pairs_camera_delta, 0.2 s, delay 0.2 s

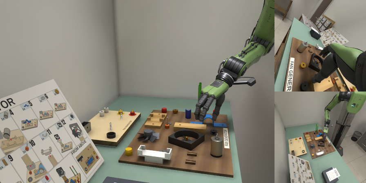R 251 90 913, -26 95 17, -72 -8 -69, 84, tips 15 -3 125, 24 96 126, 6 96 125, -10 40 67. Base. Camera 428, -3 -96 -27

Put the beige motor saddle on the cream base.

position x=-64 y=-7 z=+57 rotation rx=+8.7 ry=+15.2 rz=-1.6 grip=+1 thumb thumb_x=+0 thumb_y=+0 thumb_z=+0 index index_x=+0 index_y=+0 index_z=+0 ring ring_x=+1 ring_y=+0 ring_z=-1 | base forward=+0 left=+0 turn_left=+0.0
